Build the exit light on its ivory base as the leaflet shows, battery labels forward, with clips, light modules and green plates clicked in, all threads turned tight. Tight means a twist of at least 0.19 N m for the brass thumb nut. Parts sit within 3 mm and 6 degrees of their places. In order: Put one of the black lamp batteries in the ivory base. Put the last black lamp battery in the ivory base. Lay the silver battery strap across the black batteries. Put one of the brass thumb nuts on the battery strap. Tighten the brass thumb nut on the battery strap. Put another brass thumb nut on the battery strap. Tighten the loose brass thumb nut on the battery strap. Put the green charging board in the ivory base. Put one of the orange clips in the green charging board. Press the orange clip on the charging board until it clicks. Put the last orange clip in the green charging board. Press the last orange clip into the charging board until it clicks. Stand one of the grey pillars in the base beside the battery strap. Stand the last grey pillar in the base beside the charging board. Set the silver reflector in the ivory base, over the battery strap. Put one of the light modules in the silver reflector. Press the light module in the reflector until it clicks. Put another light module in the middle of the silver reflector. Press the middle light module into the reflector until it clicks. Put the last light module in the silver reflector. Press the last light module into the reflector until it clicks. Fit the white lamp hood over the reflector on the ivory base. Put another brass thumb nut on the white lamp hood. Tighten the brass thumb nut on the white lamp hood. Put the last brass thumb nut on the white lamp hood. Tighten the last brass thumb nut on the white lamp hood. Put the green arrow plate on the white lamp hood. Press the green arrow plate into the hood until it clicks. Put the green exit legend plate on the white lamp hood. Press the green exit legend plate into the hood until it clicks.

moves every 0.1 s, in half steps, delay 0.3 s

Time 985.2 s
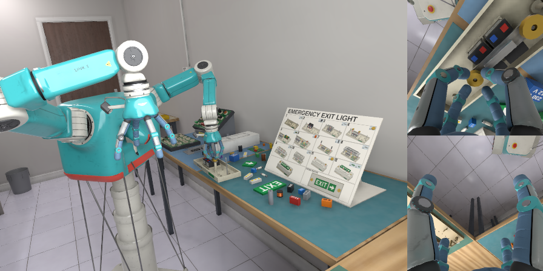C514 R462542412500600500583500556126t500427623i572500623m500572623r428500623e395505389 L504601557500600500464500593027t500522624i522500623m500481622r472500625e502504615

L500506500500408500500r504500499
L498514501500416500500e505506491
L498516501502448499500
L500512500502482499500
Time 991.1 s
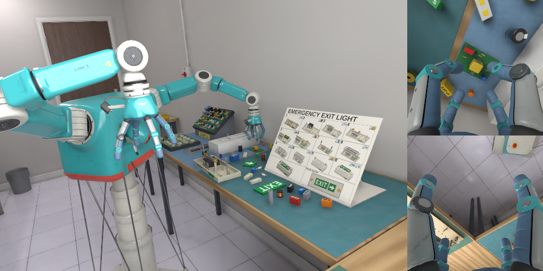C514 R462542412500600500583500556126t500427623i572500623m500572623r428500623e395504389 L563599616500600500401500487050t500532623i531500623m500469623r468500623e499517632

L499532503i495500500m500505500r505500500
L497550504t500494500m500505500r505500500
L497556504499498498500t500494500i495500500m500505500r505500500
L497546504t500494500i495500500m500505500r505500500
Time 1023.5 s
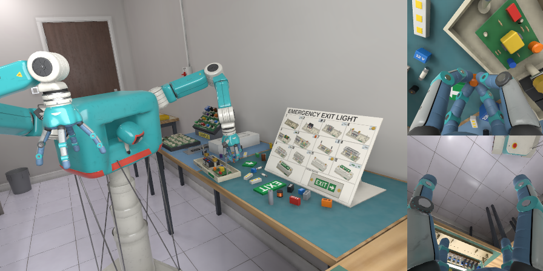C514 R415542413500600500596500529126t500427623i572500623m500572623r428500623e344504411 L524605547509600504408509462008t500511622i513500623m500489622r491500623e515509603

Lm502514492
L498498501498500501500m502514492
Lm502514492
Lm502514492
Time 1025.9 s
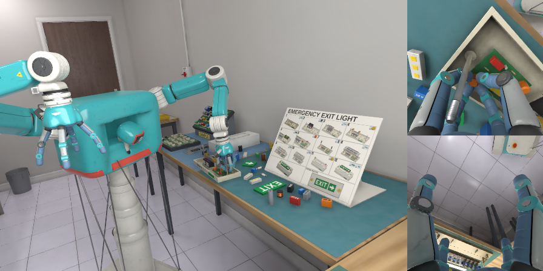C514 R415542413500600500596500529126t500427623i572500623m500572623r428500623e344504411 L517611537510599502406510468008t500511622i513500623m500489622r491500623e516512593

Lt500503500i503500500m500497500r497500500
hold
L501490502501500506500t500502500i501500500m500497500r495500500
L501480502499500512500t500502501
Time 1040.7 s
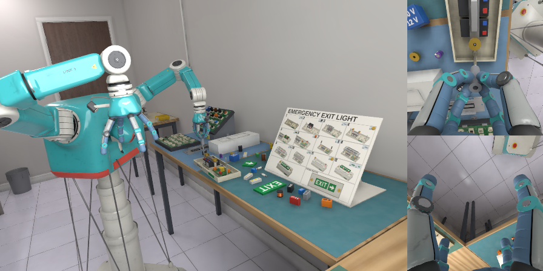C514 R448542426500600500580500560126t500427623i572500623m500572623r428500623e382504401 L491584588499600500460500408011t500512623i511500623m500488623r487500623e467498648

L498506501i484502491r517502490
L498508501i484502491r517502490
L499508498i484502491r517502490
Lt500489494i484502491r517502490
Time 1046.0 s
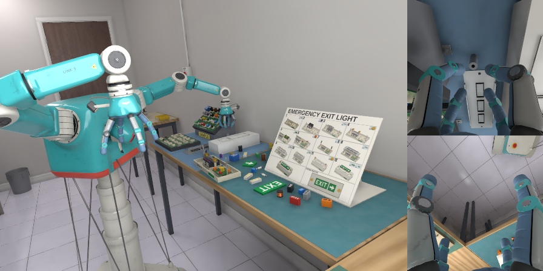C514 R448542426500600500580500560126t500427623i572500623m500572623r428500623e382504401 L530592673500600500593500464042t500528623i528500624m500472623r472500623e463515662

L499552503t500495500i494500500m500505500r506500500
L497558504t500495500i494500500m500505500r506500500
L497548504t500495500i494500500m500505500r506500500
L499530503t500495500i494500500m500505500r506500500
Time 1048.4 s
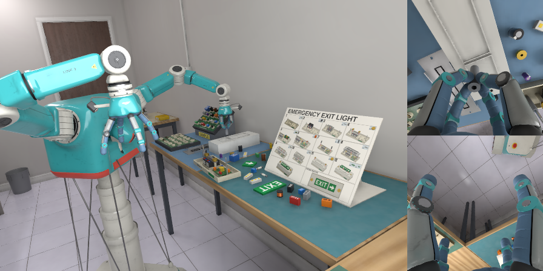C514 R448542426500600500580500560126t500427623i572500623m500572623r428500623e382505401 L526585633500600500574500432011t500511622i512500623m500486623r488500623e463505658

L487492379498536501500i484499491r517499490e534494439
L484492376498536501500i484498491r517499490
L484492376499534498500i484498491r516498491
L485492378499534498500i484498491r516498491
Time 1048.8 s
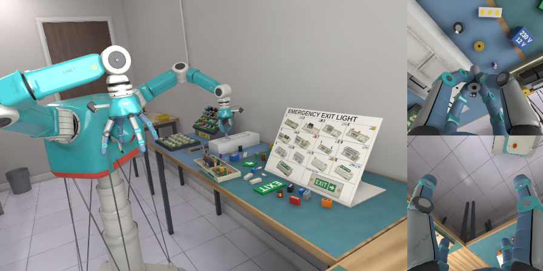C514 R448542426500600500580500560126t500427623i572500623m500572623r428500623e382505401 L523584605500600500553500415011t500511622i512500623m500486623r488500623e469502648

L487490377500534500500i484498491m500517490r517498491
L487492377500532500500i484498491r517498491e524502408
L487492377498530501500i484498491r517498491
L487490377497528499500i484498492r517498491
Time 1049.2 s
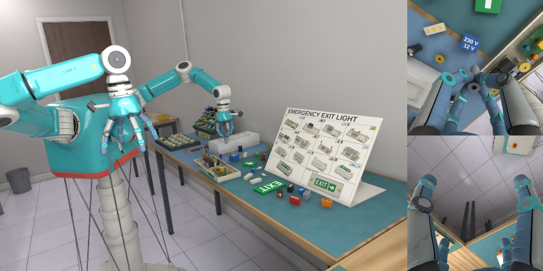C514 R448542426500600500580500560126t500427623i572500623m500572623r428500623e382505401 L520583578500600500529500404011t500511622i512500623m500486623r488500623e477502632

L486492380499524498500i484498492r517498491
L486492385500522500500i484498491r517498490
L486492395500518500500i484498491r517498490
L489494423499512498500i484498491r517498491
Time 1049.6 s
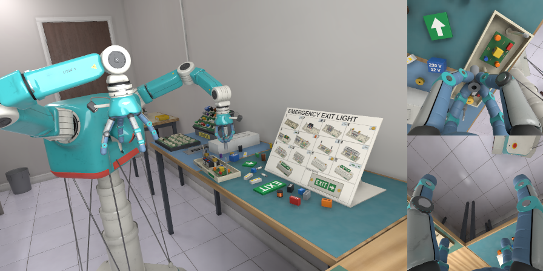C514 R448542426500600500580500560126t500427623i572500623m500572623r428500623e382504401 L518582551500600500507500400011t500511622i512500623m500486622r488500623e481503612

L492494448499506498500i484498491r516498491
L495496476i484497491r516497491
L497498495500502500500i484497491r517497491
Li484497491r517497490
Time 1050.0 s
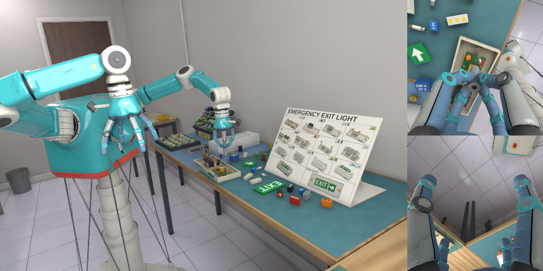C514 R448542426500600500580500560126t500427623i572500623m500572623r428500623e382504401 L516581530500600500495500400011t500511622i512500623m500486622r488500623e481508591

Li484497491r517497491
Li484497491r517497491
L499502498i484497491r517497491
L499506498502500499500i484497491r517497490
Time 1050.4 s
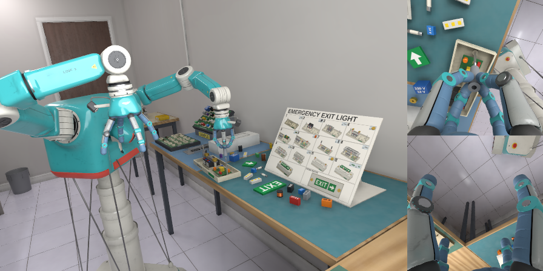C514 R448542426500600500580500560126t500427623i572500623m500572623r428500623e382504401 L515581529500600500494500400011t500511622i512500623m500486622r488500623e481509590

L499508498i484497491r517497490
L498508501i484497491r517497490
L498506501i484497491r517497491
L498506501i484497491r517497491
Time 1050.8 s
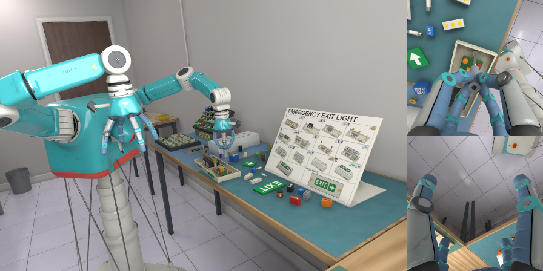C514 R448542426500600500580500560126t500427623i572500623m500572623r428500623e382504401 L516582529500600501494501400011t500511622i512500623m500486622r488500623e481510589

L498506501i484497491r517497491
L498508501i484497491r517497490
L498508501i484497491m499518490r517497490
L498506501i484497491r517497490
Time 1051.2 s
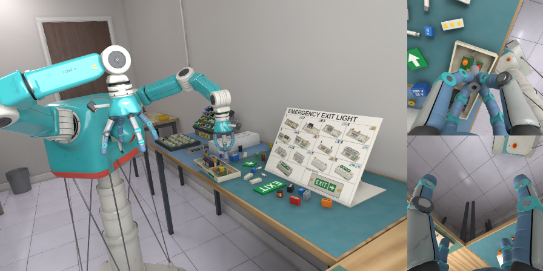C514 R448542426500600500580500560126t500427623i572500623m500572623r428500623e382504401 L516584529500600501494501400011t500511622i512500623m500486622r488500623e481510589

L498506501i484497491m499517490r517497490
L500506500i484497491r517497490
Li484497491r517497490
L498498501i484497491r517497490
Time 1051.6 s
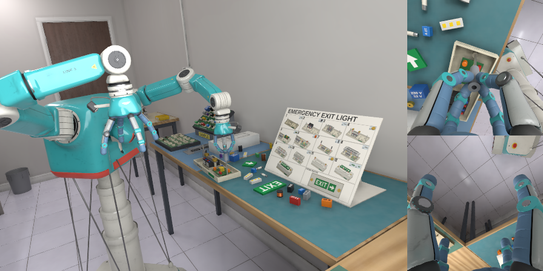C514 R448542426500600500580500560126t500427623i572500623m500572623r428500623e382504401 L515587529500600501494501400011t500511622i512500623m500486622r488500623e482512589

Li484497491r517497491
Li484497491r517497491
L498500501i484497491r517497491
L498518501i484496491r517497490
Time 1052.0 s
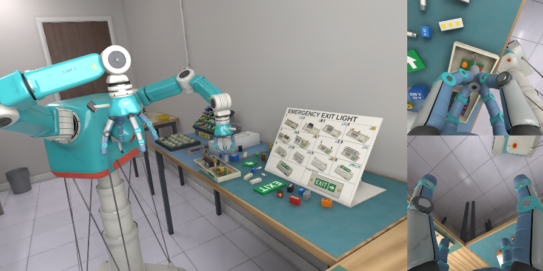C514 R448542426500600500580500560126t500427623i572500623m500572623r428500623e382504401 L516587529500600501494501400011t500511622i512500623m500486622r488500623e482512589

L498540501i484496491m499518490r517496490e503520487
L500556500i484496491r517496490
L497562499t500492496i484496491r517496491
L498554501500500500500i484496491m499517490r517496490
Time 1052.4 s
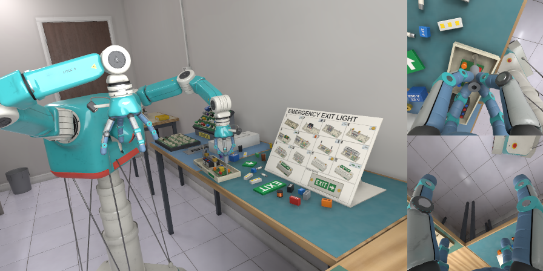C514 R448542426500600500580500560126t500427623i572500623m500572623r428500623e382504401 L515590529500600501494501400011t500511622i512500623m500486622r488500623e482513589

L498540501i484496491r517496491
L498518501i484496491m499518489r517496490
L498504501i484496492m499518490r517496491
Li484496491m499517490r517496490
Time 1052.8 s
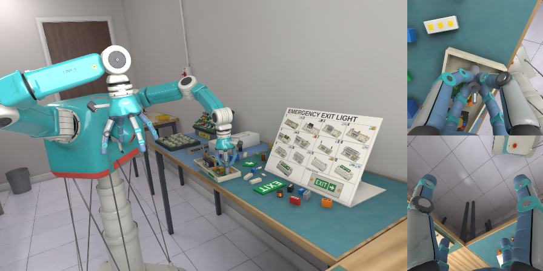C514 R448542426500600500580500560126t500427623i572500623m500572623r428500623e382505401 L516603529500600501494501400011t500511622i512500623m500486622r488500623e482520587

Li484496491r517496490
Lt500494497i488497494m500513494r513497494
Lt500498499i496499498m500505498r504499498
Lt500501500i501500500m500499500r499500500
Lt500502500i502500500m500498500r498500500
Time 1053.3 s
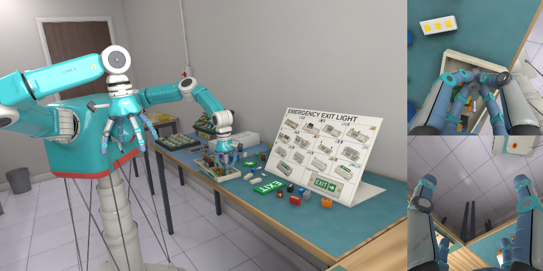C514 R448542426500600500580500560126t500427623i572500623m500572623r428500623e382505401 L515605529500600501494501400011t500511622i512500623m500486622r488500623e483522586

Lt500503500i503500500m500497500r497500500
Lt500504500i504500500m500497500r496500500
L498496501t500508500i508500500m500493500r493500500
L498486501m500496500
L500476500
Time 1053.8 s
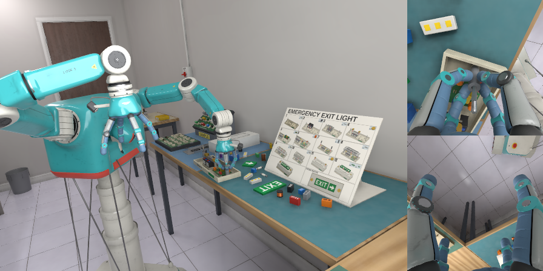C514 R448542426500600500580500560126t500427623i572500623m500572623r428500623e382505401 L515605529500600501494501400017t500514623i515500623m500483623r485500623e483522586

L500474500i502500500
L498476501
L498484501
hold
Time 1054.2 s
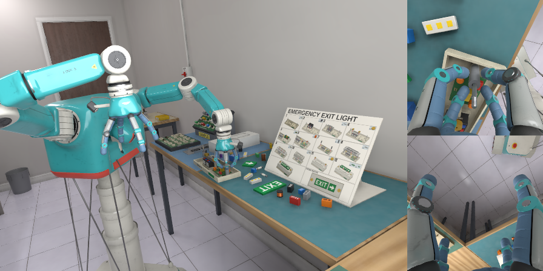C514 R448542426500600500580500560126t500427623i572500623m500572623r428500623e382505401 L516603529500600501494501400029t500521623i521500623m500479623r479500623e483521587

hold
Lt500501501m500499501
Lt500514504i513500503m500486504r487500503
Lt500543503i542500503m500457503r458500503
Lt500565489i567500489m500432487r433500488
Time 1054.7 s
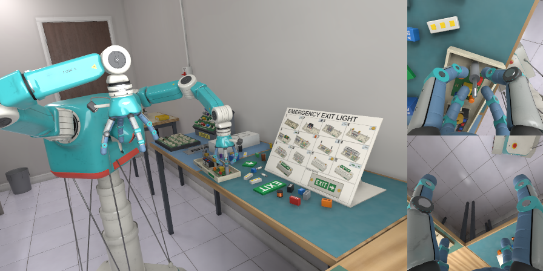C514 R448542426500600500580500560126t500427623i572500623m500572623r428500623e382505401 L516600529500600501494501400029t500521623i522500623m500479623r478500623e482519587

Lt500564474i567500474m500433472r433500473
Lt500542472i545500471m500455471r454500471
Lt500519482m500479481
Lr492500491
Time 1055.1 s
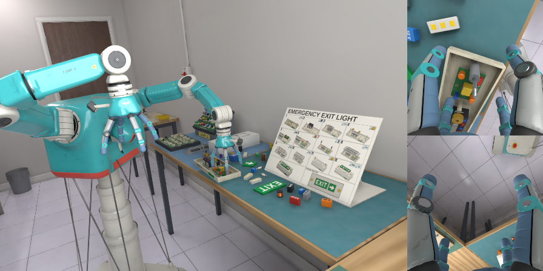C514 R448542426500600500580500560126t500427623i572500623m500572623r428500623e382505401 L516600529500600501494501400126t500575622i573500624m500427623r428500623e482519587

hold
L497494504t500504496i501500499m500502502r501500501
L495488516t500489508i492500506m500512510r510500508
L493480537500502500500t500487510i491500507m500511509r510500508
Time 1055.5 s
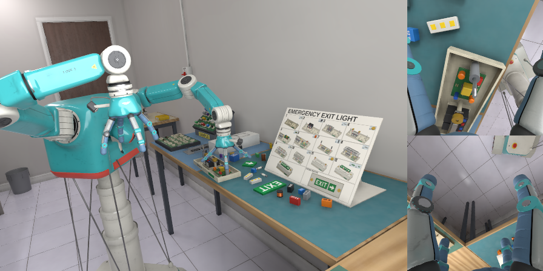C514 R448542426500600500580500560126t500427623i572500623m500572623r428500623e382505401 L516600529500600501494501400126t500599605i601500603m500397601r398500602e482519587

L488476571t500490507i493500505m500506504r506500504
L481478598500504500500t500496503i499500500m500500499r500500499
L479480615500506500500t500498501i502500497m500497496
L478484622500506500500t500496503i503500496m500485486r486500486e489458610
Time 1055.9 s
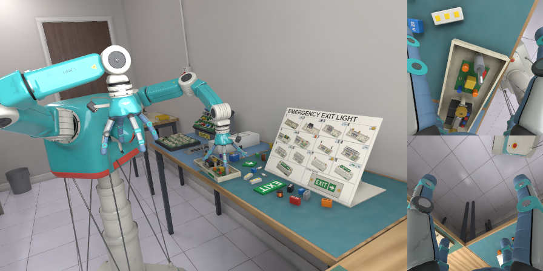C514 R448542426500600500580500560126t500427623i572500623m500572623r428500623e382505401 L515597534500600501493501400126t500590612i593500611m500408613r408500612e483516591

L477486621500506500500i503500496e481464607
L475488621501508502500i506500495e474472606
L476490623501508502500t500498502i510500491m500500499r497500497
L478488622498508501500t500499500i511500489m500501501r498500498
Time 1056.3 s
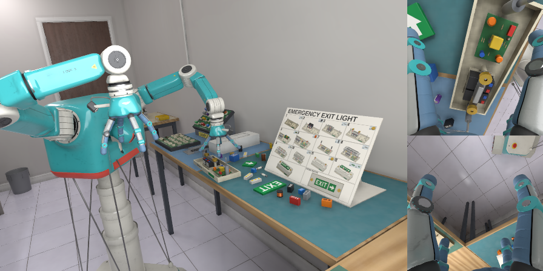C514 R448542426500600500580500560126t500427623i572500623m500572623r428500623e382505401 L510594559501600501489501401126t500586615i590500614m500403608r405500609e482507614

L478488622500508500500t500500499i499500500m500509507r507500506
L479490624501508502500t500501499i494500504m500506505r510500507
L478490622501508502500t500501500i496500502m500505503r511500507e437498593
L478490622501508502500i500500498m500500499r511500507e428500589
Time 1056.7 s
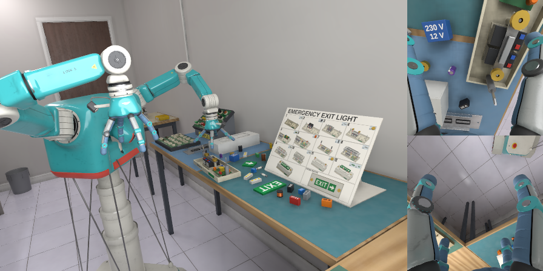C514 R448542426500600500580500560126t500427623i572500623m500572623r428500623e382504401 L504592590501600500482500402126t500583616i597500608m500403607r400500605e472502644

L478490622500508500500m500498497r505500503e422508585
L477492621500508500500i499500499m500485486r504500504e418514578
L478498622500508500500t500499500i498500501r500500501e415524573
L479506620500506500500t500495502m500493494r507500504
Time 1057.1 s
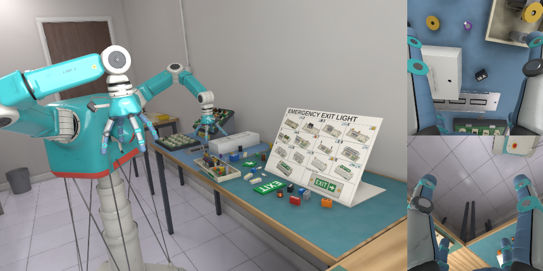C514 R448542426500600500580500560126t500427623i572500623m500572623r428500623e382504401 L500590613500600500477500403126t500584616i591500613m500410614r413500614e460502659

L480522613501506502500t500500499i498500501r502500501
L482536596t500502499i497500501m500511508
L490540561502504499500i498500501m500511508
L494536529t500501500i496500503m500511508
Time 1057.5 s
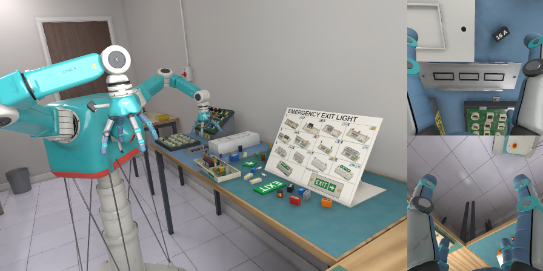C514 R448541427500600500580500560126t500427623i572500623m500572623r428500623e382504401 L495591640500600499472500404126t500582617i590500613m500399604r417500617e442507675

L498520510t500498501i496500503m500500501r503500502
Lt500493504i490500506m500504504r510500505
L499498498t500501500i499500501m500501500r499500499
L499498498t500502499i501500500r497500498
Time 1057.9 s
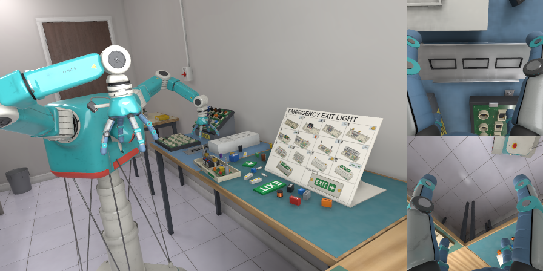C514 R448542426500600500580500560126t500427623i572500623m500572623r428500623e382504401 L493600651500600500469500405126t500584616i586500615m500411613r416500617e436509678

Li503500498m500504502
Lt500501499r497500498
Lt500498501i497500502r501500501
Lt500493504i489500506m500509505r510500505
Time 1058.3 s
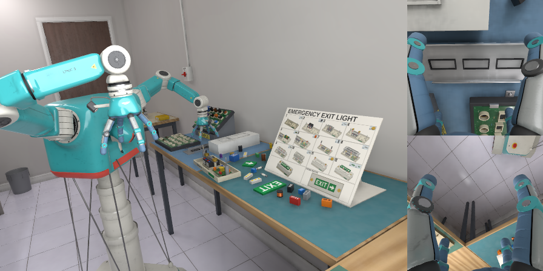C514 R448542426500600500580500560126t500427623i572500623m500572623r428500623e382504401 L493600651500600500469500405126t500584616i583500617m500413615r417500617e437509678

Lt500498501i497500501m500505502r503500501
Lt500492504i489500505m500514507r512500505
L498488501t500502499i504500498m500499500r497500499
L500472500
L509466505
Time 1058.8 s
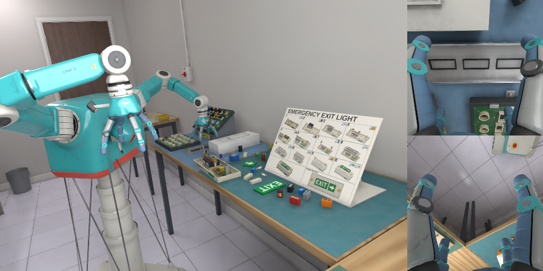C514 R448542426500600500580500560126t500427623i572500623m500572623r428500623e382504401 L493600651500600500469500405126t500580619i577500620m500420618r422500619e437509678

L522468514
L529502517
L524556513500498500500
L513586509
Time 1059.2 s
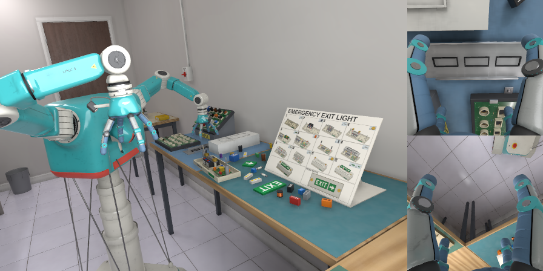C514 R448541426500600500580500560126t500427623i572500623m500572623r428500623e382504401 L494596651500600500469500405126t500581618i580500619m500420619r420500619e435509679

L505580506
L502558504
L500538500
L498520501
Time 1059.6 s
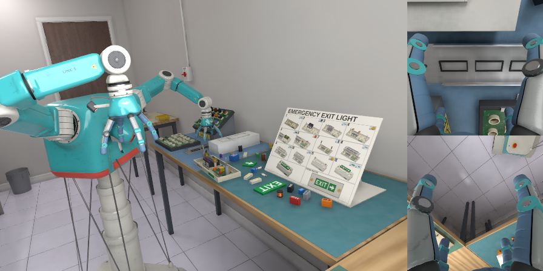C514 R448542426500600500580500560126t500427623i572500623m500572623r428500623e382504401 L499605654500600500470500405126t500581618i581500618m500419619r420500619e443511676

hold
hold
hold
Lt500494504i496500503m500506503r505500503
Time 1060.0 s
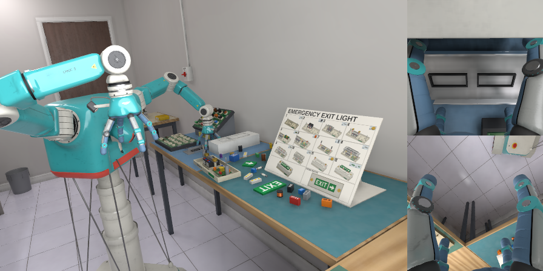C514 R448542426500600500580500560126t500427623i572500623m500572623r428500623e382504401 L500615655500600500470500405126t500581618i581500618m500419619r420500619e448514674

L500498500
Lt500495503i495500503m500505503r505500503
Lt500497502i493500503m500504502r505500503
Lt500497501i493500502m500504502r505500502
Lt500497501m500504501r505500501
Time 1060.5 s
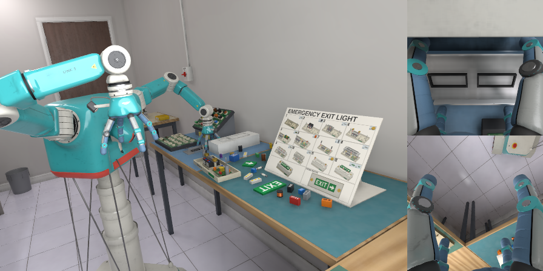C514 R448542426500600500580500560126t500427623i572500623m500572623r428500623e382504401 L500615655500600500470500405126t500577621i579500620m500423620r422500620e448514674

Lt500497501i494500501m500503501r505500501
Lt500497500i494500500m500506500r505500500
Lt500497500i499500500m500506500r499500500
Li498500501m500502501r502500501
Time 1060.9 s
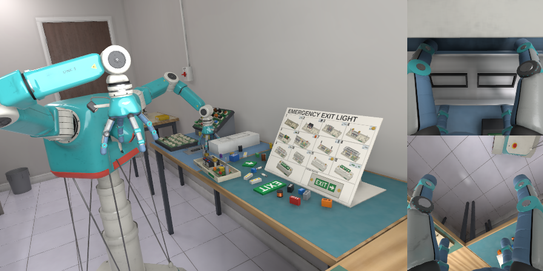C514 R448542426500600500580500560126t500427623i572500623m500572623r428500623e382504401 L500615655500600500470500405126t500572623i570500623m500428623r429500623e448514674

Lt500493503i487500504m500511504r512500504
Lt500486504i475500504m500522505r524500504
Lt500481505i469500504m500530505r530500504
Lt500482504i470500503m500529504r528500503
Li470500503
Li471500503
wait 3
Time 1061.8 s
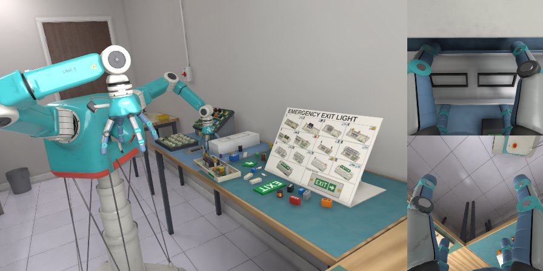C514 R448542426500600500580500560126t500427623i572500623m500572623r428500623e382504401 L500615655500600500470500405123t500569624i567500623m500432624r433500624e448514674

hold
L497500499
hold
Lm501528504
Lm501528504
Lm502529504r526500503
L500496500m502529504
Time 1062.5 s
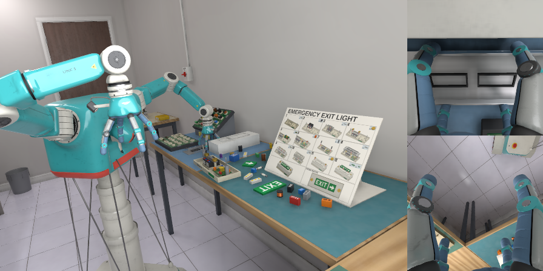C514 R448542426500600500580500560126t500427623i572500623m500572623r428500623e382504401 L499615654500600500470500405123t500569624i567500623m500432624r433500624e448514674

L500478500m502528504
L500454500m502528504
L500420500m502528504
L498394496500502500500m502528504
L498386479500510500500t501483503m502528504
L501398457500520500500t501483503m502529504
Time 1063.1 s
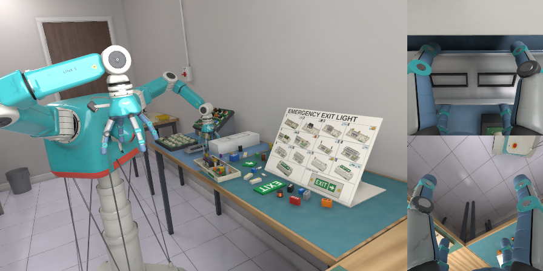C514 R448542426500600500580500560126t500427623i572500623m500572623r428500623e382504401 L499609654500600500470500405123t500568624i567500623m500432624r433500624e443511676

L506436421499532503500t501483503m502529504
L506474390499544503500t501483503m503529504
L507494374500556500500t501483503i470500503m503529504
L506498372500562500500t501483503m503529504
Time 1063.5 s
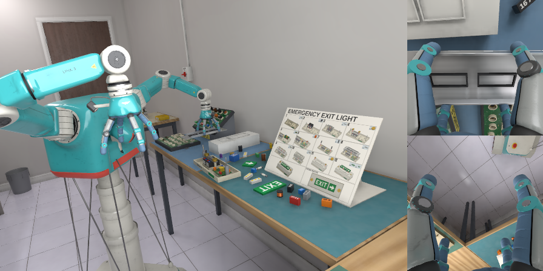C514 R448541427500600500580500560126t500427623i572500623m500572623r428500623e382504401 L500588650501600500462501407123t500568624i567500623m500432624r433500624e437508678

L505498375500566500500t501483503m503529504e576490441
L505498375500568500500t501483503m503529504e575486430
L505498375498570501500t501483504m503529504
L505498375498570501500t501483504m503529504
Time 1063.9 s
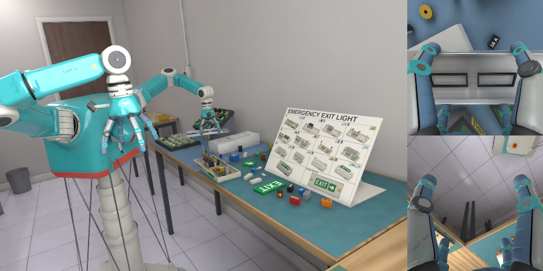C514 R448542426500600500580500560126t500427623i572500623m500572623r428500623e382504401 L502585621500600501425500434123t500568624i567500623m500432624r433500624e455506666

L506498377498568501500t501483503m503529504
L505498375500566500500t501483503m504529504
L507496374500560500500t501483503m504529504e553506398
L506496377500554500500t501483503m504529504e545508396
